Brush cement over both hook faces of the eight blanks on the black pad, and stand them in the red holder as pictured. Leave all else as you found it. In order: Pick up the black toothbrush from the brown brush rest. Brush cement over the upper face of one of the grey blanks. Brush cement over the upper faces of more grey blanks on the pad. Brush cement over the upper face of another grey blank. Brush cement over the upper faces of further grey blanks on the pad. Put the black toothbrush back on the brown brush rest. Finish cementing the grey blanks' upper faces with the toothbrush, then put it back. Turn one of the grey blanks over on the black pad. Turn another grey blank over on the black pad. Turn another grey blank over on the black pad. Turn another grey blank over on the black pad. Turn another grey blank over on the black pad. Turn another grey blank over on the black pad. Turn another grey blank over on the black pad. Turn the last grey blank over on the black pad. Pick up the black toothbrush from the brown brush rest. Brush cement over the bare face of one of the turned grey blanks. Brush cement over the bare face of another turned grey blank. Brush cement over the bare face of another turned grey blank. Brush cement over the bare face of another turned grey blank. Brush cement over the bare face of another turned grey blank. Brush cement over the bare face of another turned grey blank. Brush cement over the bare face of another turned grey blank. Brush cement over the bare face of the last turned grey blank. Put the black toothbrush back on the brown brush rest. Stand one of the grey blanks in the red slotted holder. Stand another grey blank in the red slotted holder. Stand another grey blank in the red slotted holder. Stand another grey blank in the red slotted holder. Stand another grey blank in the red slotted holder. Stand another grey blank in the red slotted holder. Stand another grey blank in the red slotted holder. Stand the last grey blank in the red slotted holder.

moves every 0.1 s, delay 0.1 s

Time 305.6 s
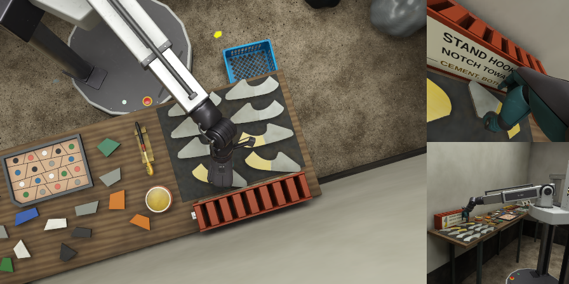C585 R508819254503600498494498400040t515508622i515588622m506536587r491531578l482532570e488765302

R507506499500503502500
hold
hold
hold
R501507499500501500500
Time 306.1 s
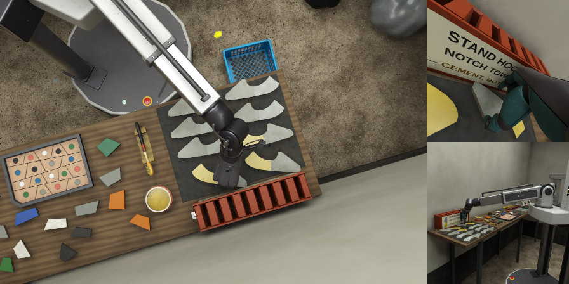C585 R511821254499600497488497401040t515508622i515588622m506536587r491531578l482532570e494767301

R501513499500503499500
R501515500
R501514501501501500500
R503509502
R506504505
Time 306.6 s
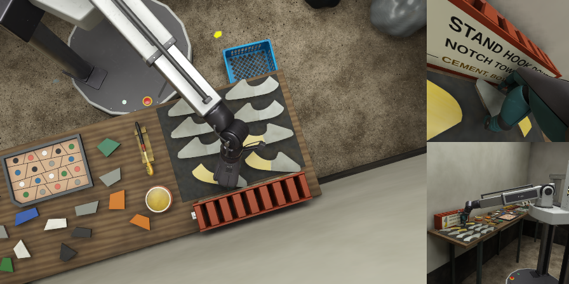C585 R511827254500600497485497401040t515508622i515588622m506536587r491531578l482532570e495772301

R507502507
R508501507
R508500506
R507500506
hold
